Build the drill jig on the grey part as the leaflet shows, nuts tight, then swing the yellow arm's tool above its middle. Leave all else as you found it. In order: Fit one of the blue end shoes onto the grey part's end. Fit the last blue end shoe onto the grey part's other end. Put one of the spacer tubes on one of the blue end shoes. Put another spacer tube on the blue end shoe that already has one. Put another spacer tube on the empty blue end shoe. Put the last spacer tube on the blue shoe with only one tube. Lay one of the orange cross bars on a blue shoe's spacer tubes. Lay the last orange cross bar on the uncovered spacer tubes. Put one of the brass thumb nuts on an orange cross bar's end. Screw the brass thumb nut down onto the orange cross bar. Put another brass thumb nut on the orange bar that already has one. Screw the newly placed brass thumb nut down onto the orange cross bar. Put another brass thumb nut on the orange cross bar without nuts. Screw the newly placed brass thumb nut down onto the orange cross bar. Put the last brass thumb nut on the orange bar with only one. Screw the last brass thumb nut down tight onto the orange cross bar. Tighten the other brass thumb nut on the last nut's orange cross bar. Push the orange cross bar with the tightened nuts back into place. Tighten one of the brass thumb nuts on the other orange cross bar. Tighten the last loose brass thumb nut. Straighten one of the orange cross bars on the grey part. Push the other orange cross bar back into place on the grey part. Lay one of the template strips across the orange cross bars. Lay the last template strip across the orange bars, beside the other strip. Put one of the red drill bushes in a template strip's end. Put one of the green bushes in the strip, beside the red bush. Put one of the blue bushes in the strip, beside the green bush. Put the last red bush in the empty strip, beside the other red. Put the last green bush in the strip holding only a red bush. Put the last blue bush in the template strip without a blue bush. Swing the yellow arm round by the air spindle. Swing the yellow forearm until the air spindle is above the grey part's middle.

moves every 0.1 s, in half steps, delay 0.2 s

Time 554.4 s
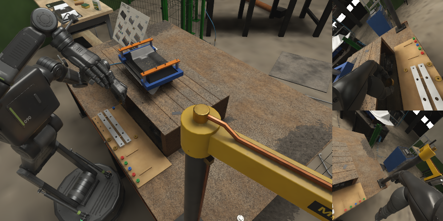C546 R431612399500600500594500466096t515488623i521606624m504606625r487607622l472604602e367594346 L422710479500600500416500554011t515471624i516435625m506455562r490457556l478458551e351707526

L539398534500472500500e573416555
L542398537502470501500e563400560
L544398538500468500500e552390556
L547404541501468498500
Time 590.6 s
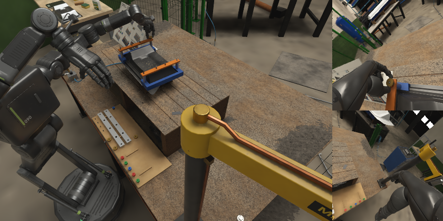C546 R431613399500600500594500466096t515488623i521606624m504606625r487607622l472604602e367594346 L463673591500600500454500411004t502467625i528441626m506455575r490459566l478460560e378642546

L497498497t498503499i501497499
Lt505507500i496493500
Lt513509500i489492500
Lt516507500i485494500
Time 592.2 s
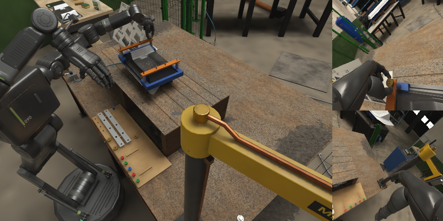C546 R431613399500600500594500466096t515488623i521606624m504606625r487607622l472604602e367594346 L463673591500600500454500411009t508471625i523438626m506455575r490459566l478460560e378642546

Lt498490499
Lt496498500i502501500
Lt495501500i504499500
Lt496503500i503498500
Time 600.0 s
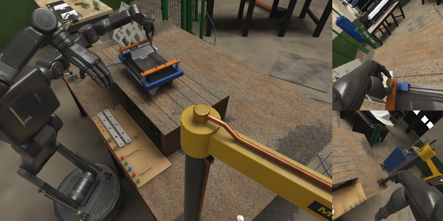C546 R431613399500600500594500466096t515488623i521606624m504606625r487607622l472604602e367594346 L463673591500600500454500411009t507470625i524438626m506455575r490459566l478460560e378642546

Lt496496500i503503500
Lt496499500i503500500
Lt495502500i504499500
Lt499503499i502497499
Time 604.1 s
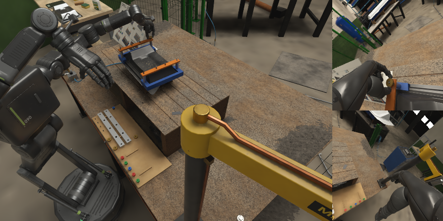C546 R431613399500600500594500466096t515488623i521606624m504606625r487607622l472604602e367594346 L463673591500600500454500411006t504468625i527440626m506455575r490459566l478460560e378642546

Lt496502500i504498500
Lt500504500i501496500
Lt506507500i494493500
Lt513508500i487493500
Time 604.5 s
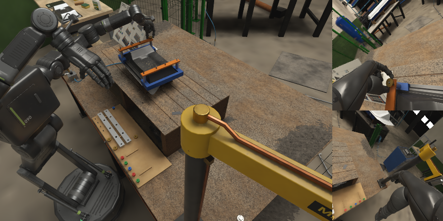C546 R431613399499600500594500466096t515488623i521606624m504606625r487607622l472604602e367594346 L463673591500600500454500411006t499468625i531440626m506455575r490459566l478460560e378642546

Lt515506500i486495500
Lt511501499i491499499
Lt505496499i496504499
Lt502492499i500508499
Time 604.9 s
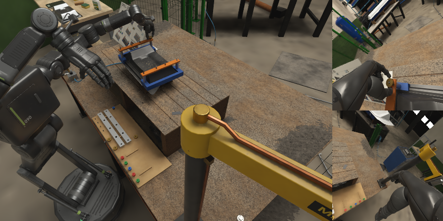C546 R431613399500600500594500466096t515488623i521606624m504606625r487607622l472604602e367594346 L463673591500600500454500411018t514476625i517432626m506455575r490459566l478460560e378642546

Lt501491499i501509499
Lt499493499
Lt498494499
hold
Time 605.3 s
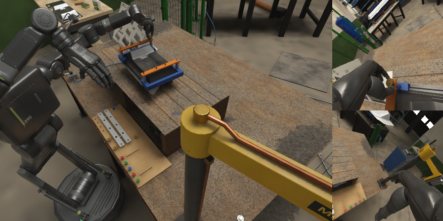C546 R431613399500600500594500466096t515488623i521606624m504606625r487607622l472604602e367594346 L463673591500600500454500411012t516472625i515436626m506455575r490459566l478460560e378642546

Lt498494499i502507499
Lt497493499
Li503507498
Lt497493498
Li502507498
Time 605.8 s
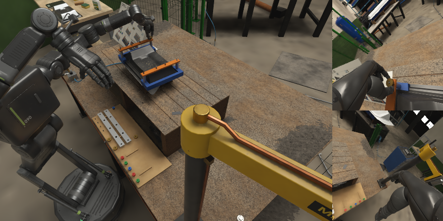C546 R431613399500600500594500466096t515488623i521606624m504606625r487607622l472604602e367594346 L463673591500600500454500411011t514472625i517436626m506455575r490459566l478460560e378642546

Lt498493498i502507498
Lt498501500i502499500
Lt498504500i502496500
Li501496500
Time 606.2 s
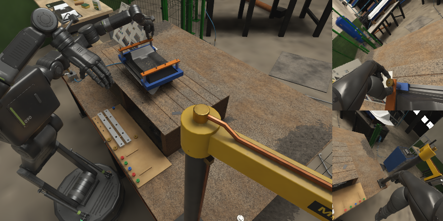C546 R431613399499600500594500466096t515488623i521606624m504606625r487607622l472604602e367594346 L463673591500600500454500411012t512472625i520436626m506455575r490459566l478460560e378642546

Lt501503500i498497500
Lt504502500i496498500
Lt506501500i495499500
Lt505499500i497500500
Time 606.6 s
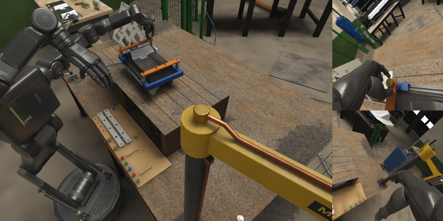C546 R431613399500600500594500466096t515488623i521606624m504606625r487607622l472604602e367594346 L463673591500600500454500411018t512476625i518432626m506455575r490459566l478460560e378642546

Lt502497500i498503500
Lt501493499i500507499
Lt500491499i501510499
Lt498492499
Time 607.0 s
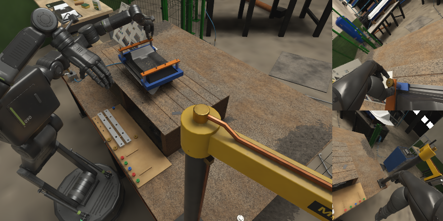C546 R431613399500600500594500466096t515488623i521606624m504606625r487607622l472604602e367594346 L463673591500600500454500411014t517474625i515434626m506455575r490459566l478460560e378642546

hold
Li501507498
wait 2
Lt498493498
hold
Li502507498
hold
Lt499500500i501500500
Lt499503500i500497500
Lt500504500i500496500
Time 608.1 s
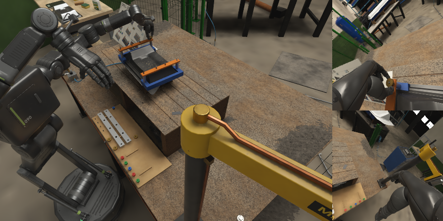C546 R431613399500600500594500466096t515488623i521606624m504606625r487607622l472604602e367594346 L463673591500600500454500411013t514473625i517435626m506455575r490459566l478460560e378642546

hold
Lt502502500i499498500
Lt503500500i498499500
Lt503500500
Lt502498500i499502500
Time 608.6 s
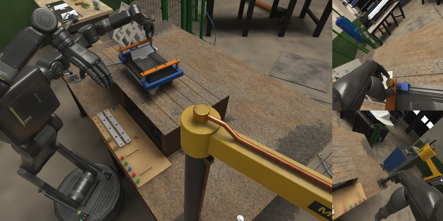C546 R431613399500600500594500466096t515488623i521606624m504606625r487607622l472604602e367594346 L463673591500600500454500411019t515477625i516431626m506455575r490459566l478460560e378642546

Lt500494499i500506499
Lt500491499i501509499
Lt498491499i501509499
hold
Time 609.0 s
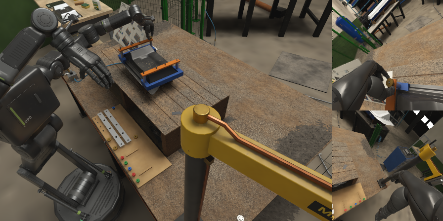C546 R431613399500600500594500466096t515488623i521606624m504606625r487607622l472604602e367594345 L463673591500600500454500411013t517473624i515435626m506455575r490459566l478460560e378642546

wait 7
Lt500493498
Lt500496499i501504499
Lt500501499i501498499
Lt499504500i500496500
hold
hold
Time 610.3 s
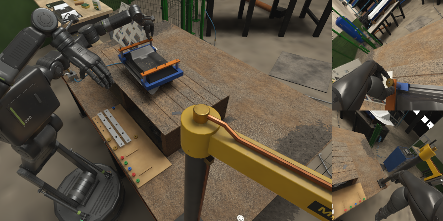C546 R431613399499600500594500466096t515488623i521606624m504606625r487607622l472604602e367594346 L463673591500600500454500411016t516475624i516433626m506455575r490459566l478460560e378642546

Lt500501500
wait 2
Lm500501499
Lt500499500i500499499r500501500l500501500
Lt500498500i500501499m500501499
Lt500494500i500506500
Lt500494500i500504500
Lt500497500i500505500
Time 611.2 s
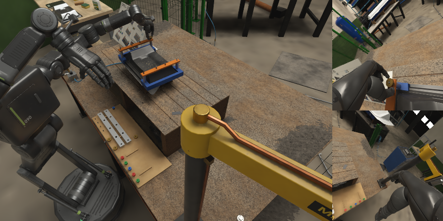C546 R431613399500600500594500466096t515488623i521606624m504606625r487607622l472604602e367594346 L463673591500600500454500411016t515475625i515432625m506456574r490460567l478461560e378642546

Lt500496499i500504499r500500499
L496498499t500494498i500506498m500500497r500500497l501499498
hold
Lt501493499i501507499m500500497r500500497l501500497
Lt501493499i501506499m500500497r500500497l500500498
Lm500500497l500500498
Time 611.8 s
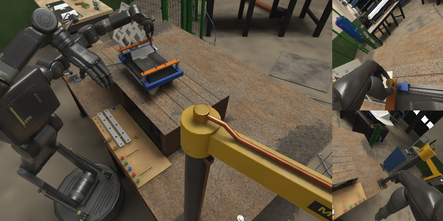C546 R431613399499600500594500466096t515488623i521606624m504606625r487607622l472604602e367594346 L463673591500600500454500411012t515473624i515436625m507456571r490460563l479461558e378642546

hold
Lm500500498r500499499l500499498
hold
hold
Lr499499499
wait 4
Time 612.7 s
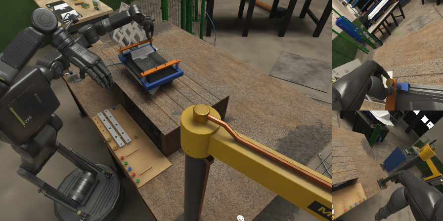C546 R431613399499600500594500466096t515488623i521606624m504606625r487607622l472604602e367594346 L463673591500600500454500411013t515473625i515435626m507456568r490459561l478459555e378642546

hold
Lt500496499i500504499m500500501r500500501l500500501
Lt500502500i500497500m500500502r500500502
Lt500505500i500495500m500500503r500500503l500500502
Lm500500503l501500502
Lt501502500i499498500r500500502l501500502
Lt502501500m500500502r500500502
Ll500501502
Lt501498500i500503500m500500502
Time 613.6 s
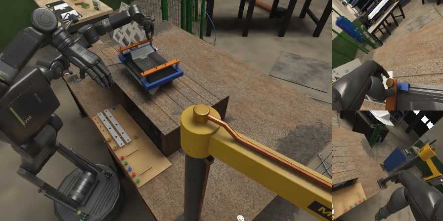C546 R431613399500600500594500466096t515488623i521606624m504606625r487607622l472604602e367594346 L463673591500600500454500411019t516478625i515431626m507456572r490459564l479460558e378642546

Lt500494499i500506499r500500501l500500501
Lt500490499i501509499
Lt498491499i501508499r500500501
Lt498493499i501507499m500499501l500500501
Lt497493499i502507499
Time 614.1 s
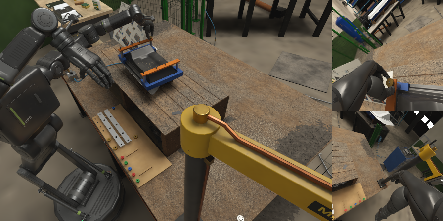C546 R431613399500600500594500466096t515488623i521606624m504606625r487607622l472604602e367594346 L463673591500600500454500411013t515473625i515435626m507456573r490459566l478460559e378642546

Lt496493499i504507498r500500501
Lt495492499i506508498
Lt494491499i506508498
Lt494490499i505509499
Lt495490499i504510499
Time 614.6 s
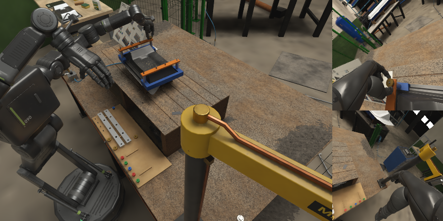C546 R431613399500600500594500466096t515488623i521606624m504606625r487607622l472604602e367594346 L463673591500600500454500411010t509471625i522437626m507455574r490459566l478460560e378642546

L497498497t497490499
Lt496497499i503503499
Lt495500499i504500499
Lt495502500i505498500
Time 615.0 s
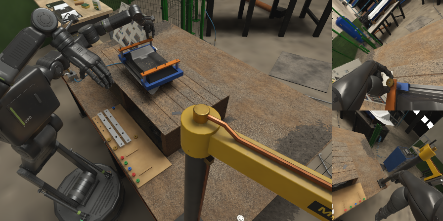C546 R431613399500600500594500466096t515488623i521606624m504606625r487607622l472604602e367594346 L463673591500600500454500411004t501467625i528441626m507455574r490459566l478460560e378642546

Lt498504500i501496500
Lt506507500i495493500
Lt513508500i487492500
Lt517507500i485494500
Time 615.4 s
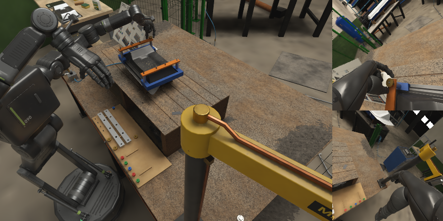C546 R431613399500600500594500466096t515488623i521606624m504606625r487607622l472604602e367594346 L463673591500600500454500411010t499470625i530437626m507455574r490459566l478460560e378642546

Lt512503500i489499500
Lt506497499i495504499m500500501
Lt502492499i500508499
Lt500491499i501509499
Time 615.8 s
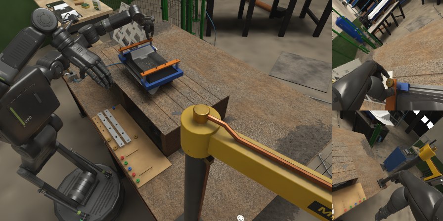C546 R431613399500600500594500466096t515488623i521606624m504606625r487607622l472604602e367594346 L463673591500600500454500411017t516476625i515433626m507455574r490459566l478460560e378642546

Lt498493499
Li502506499
Lt496494499i503506498
Lt495493499i505507498
Lt494492499i506508498
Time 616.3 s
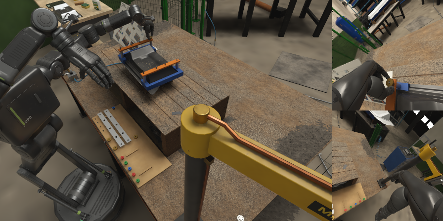C546 R431613399500600500594500466096t515488623i521606624m504606625r487607622l472604602e367594346 L463673591500600500454500411012t515472625i516436626m507455575r490459566l478460560e378642546

Lt494491499i506509498
Lt495490499i505509498
Lt496490499i503510498
Lt498490499
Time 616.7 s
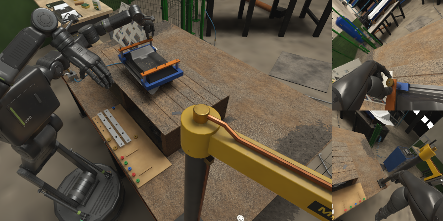C546 R431613399500600500594500466096t515488623i521606624m504606625r487607622l472604602e367594346 L463673591500600500454500411008t507470625i525438626m507455575r490459566l478460560e378642546

Lt499494500i500505499
Lt497499500i502501500
Lt495502500i504498500
Lt497504500i502496500
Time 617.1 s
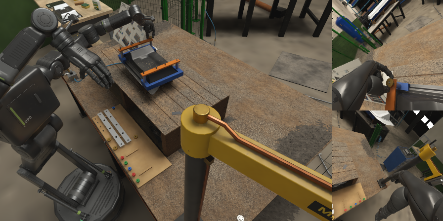C546 R431613399500600500594500466096t515488623i521606624m504606625r487607622l472604602e367594346 L463673591500600500454500411003t501466625i529442626m507455575r490459566l478460560e378642546

Lt503507500i497493500
Lt511508500i490492500
Lt515508499i486493500
Lt499499500i501500500
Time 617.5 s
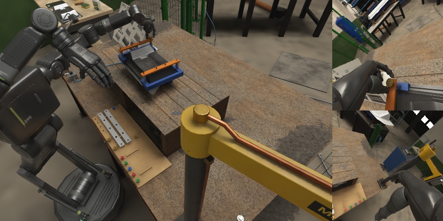C546 R431613399500600500594500466096t515488623i521606624m504606625r487607622l472604602e367594346 L463673591500600500454500411010t500471625i529436626m507455575r490459566l478460560e378642546

Lt500499500i499499500
Lt506501500i495498500m499501499r500501500l501501500
Lt509503499
hold
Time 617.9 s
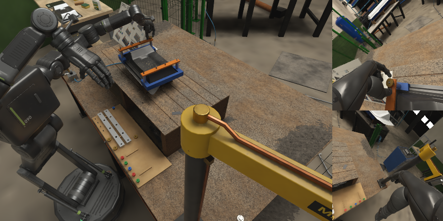C546 R431613399500600500594500466096t515488623i521606624m504606625r487607622l472604602e367594346 L463673591500600500454500411015t507474625i523432626m507455575r490459567l478460560e378642546

Li498499499
Lt500494500i498505500
hold
Lt500495500
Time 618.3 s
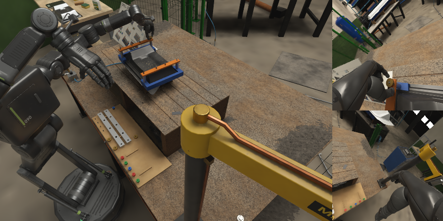C546 R431613399500600500594500466096t515488623i521606624m504606625r487607622l472604602e367594346 L463673591500600500454500411017t515475624i516431625m506456574r490460566l479461560e378642546

Lt501500500i501507500
Li501507500
Lt501496499i501505499r500500499
Lt500492498i500505498m500500498r500500497l500500498
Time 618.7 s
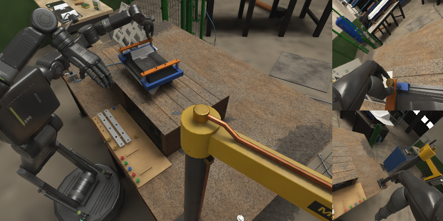C546 R431613399500600500594500466096t515488623i521606624m504606625r487607622l472604602e367594346 L463673591500600500454500411013t515474625i515436627m506456574r490460566l479461560e378642546

Lm500500497l500500497
Lm500500497r500500497
Lt501494499m500500497r500500497l500500497
Li501506498m500500497
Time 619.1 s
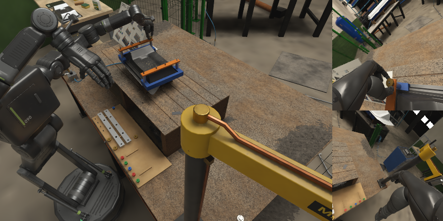C546 R431613399500600500594500466096t515488623i521606624m504606625r487607622l472604602e367594345 L463673591500600500454500411011t514472624i515436626m506456571r490460563l479461557e378642546

hold
Lm500500498r500499498l500499499
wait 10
Lt500497499i500503499m500500501r500500501l500500501
Lt500504500i500496500m500500502r500500502l500500502
Lt500505500i500495500m500500503r500500503
Lm500500503l500500502
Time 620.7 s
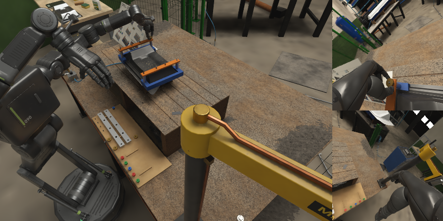C546 R431613399500600500594500466096t515488623i521606624m504606625r487607622l472604602e367594345 L463673591500600500454500411012t515473624i515436625m506456568r490459560l478460555e378642546

Lt501502500i499498500r500500502
Lt502500500m500500502r500500502l501500502
Lt502499500i500501500
Lt501497500i500503500m500500502
Lt500493499i500507499r500500501l500500501
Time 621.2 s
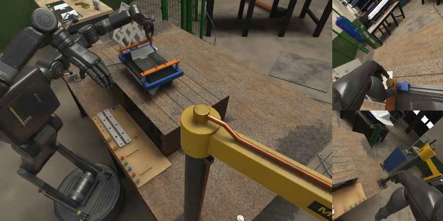C546 R431613399500600500594500466096t515488623i521606624m504606625r487607622l472604602e367594345 L463673591500600500454500411018t516477624i515431625m506456572r490459564l479460558e378642546

Lt500491499i501510499
Lt498492499
Li501507499m500499501r500500501
Lt496493499i502507498l500500501
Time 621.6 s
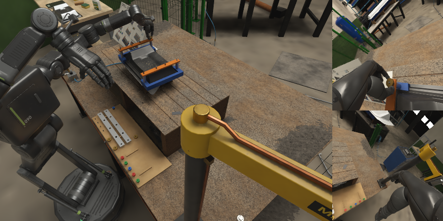C546 R431613399500600500594500466096t515488623i521606624m504606625r487607622l472604602e367594346 L463673591500600500454500411012t516472624i515436626m506456574r490459565l478460559e378642546

Lt495493499i504507498
Lt494492499i506508498
Lt494491498i506509498
Lt495490499i505509498
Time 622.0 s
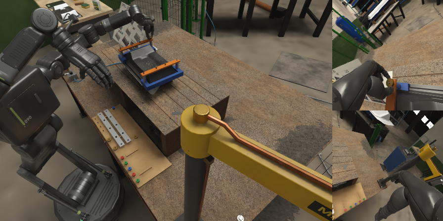C546 R431613399499600500594500466096t515488623i521606624m504606625r487607622l472604602e367594346 L463673591500600500454500411011t511472625i519437626m506455575r490459566l478460560e378642546

Lt496489499i503510498
Lt498490499i502510498
Lt496497500i503503500
Lt495500500i504500500
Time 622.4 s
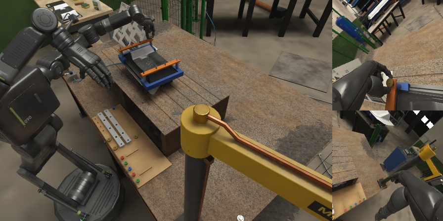C546 R431613399500600500594500466096t515488623i521606624m504606625r487607622l472604602e367594346 L463673591500600500454500411004t503467625i528441626m506455575r490459566l478460560e378642546

Lt495502500i503498500
Lt500504500i500496500
Lt507507500i493493500
Lt514508500i487492500m500500501
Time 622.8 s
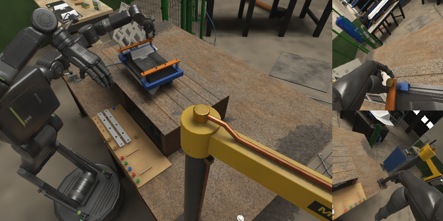C546 R431613399500600500594500466096t515488623i521606624m504606625r487607622l472604602e367594346 L463673591500600500454500411006t498469625i531439626m506455575r490459566l478460560e378642546

Lt516507500i486494500
Lt511502499i491499499
Lt505496499i497505499r500500501
Lt501492499i500509499
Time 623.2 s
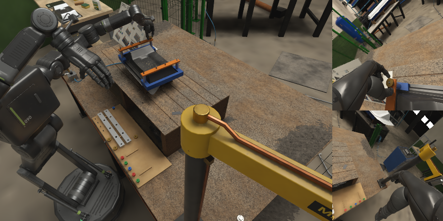C546 R431613399500600500594500466096t515488623i521606624m504606625r487607622l472604602e367594345 L463673591500600500454500411018t515476625i516432626m506455575r490459566l478460560e378642546

Lt500491499i501509499
Lt498493499
Lt497493499i502507499
Lt496493498i503507498
Lt495492498i505508498
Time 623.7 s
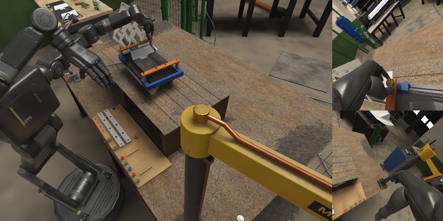C546 R431613399500600500594500466096t515488623i521606624m504606625r487607622l472604602e367594345 L463673591500600500454500411012t515472625i515436626m506455575r490459567l478460560e378642546

Lt494491499i506508498
Lt493490499i505509498
Lt495489499i504510498
Lt497489499i502510498
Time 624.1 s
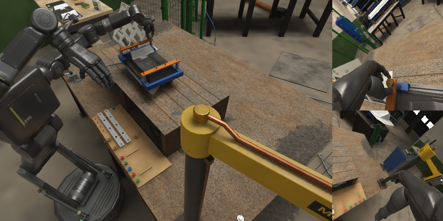C546 R431613399500600500594500466096t515488623i521606624m504606625r487607622l472604602e367594346 L463673591500600500454500411010t509471625i522437626m506455575r490459567l478460560e378642546

Li501509498
Lt496499500i503501500
Lt495502500i504498500
Lt497504500i502497500
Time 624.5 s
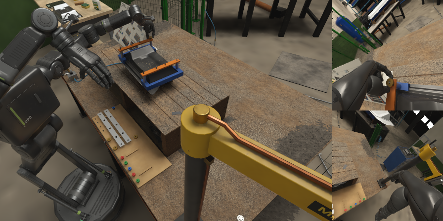C546 R431613399500600500594500466096t515488623i521606624m504606625r487607622l472604602e367594346 L463673591500600500454500411003t502466625i529442626m506455575r490459567l478460560e378642546

Lt504507500i497494500
Lt511508500i489492500
Lt516507500i485493500
L497498497t513503499i489498500
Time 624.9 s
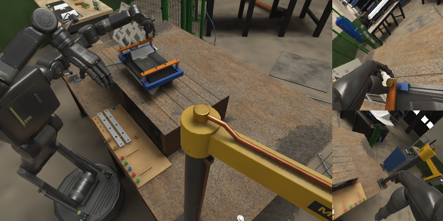C546 R431613399500600500594500466096t515488623i521606624m504606625r487607622l472604602e367594346 L463673591500600500454500411011t501471625i529437626m506455575r490459567l478460560e378642546

Lt507498499i494503500
Lt502493499i499507499
Lt501491499i501509499
Lt499493499
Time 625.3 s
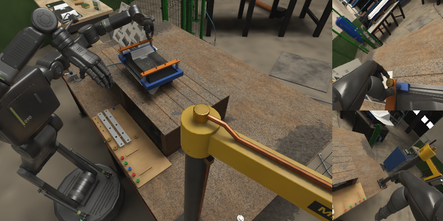C546 R431613399500600500594500466096t515488623i521606624m504606625r487607622l472604602e367594345 L463673591500600500454500411015t516474624i515434626m506455575r490459567l478460560e378642546

Lt498494499
Lt496493499i502507498
Lt495493499i504508498
Lt494492499i506508498
Lt494490499i506509498
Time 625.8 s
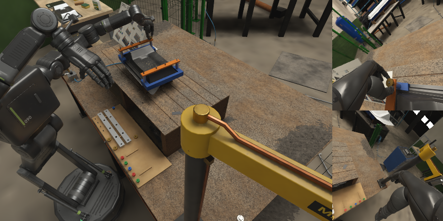C546 R431613399500600500594500466096t515488623i521606624m504606625r487607622l472604602e367594346 L463673591500600500454500411012t514472625i516436626m506455575r490459567l478460560e378642546

Lt495489499i505510498
Lt496489499i503510498
Li501510498
Lt497498499i503502499
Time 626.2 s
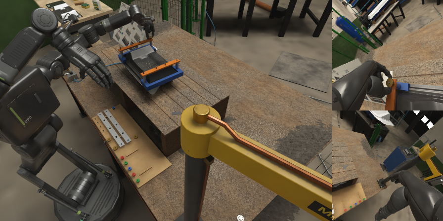C546 R431613399500600500594500466096t515488623i521606624m504606625r487607622l472604602e367594346 L463673591500600500454500411007t505469625i526439626m506455575r490459567l478460560e378642546

Lt495501499i504499499
Lt496502500i504498500
Lt501505500i499495500
Lt509508500i492492500
